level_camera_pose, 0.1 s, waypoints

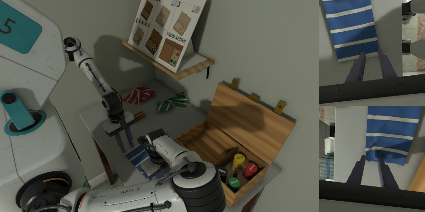R -34 776 450, 0 100 0, 78 0 62, 35. L -193 776 633, 11 98 -13, -78 1 -63, 35. Base. Camera 818, -4 64 77, 100 5 0
R491694363500600500578500562035 L452694408511598487422501437035 B500500500

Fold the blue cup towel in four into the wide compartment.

R491682363500600500578500562035 L452682408510599486422499438035
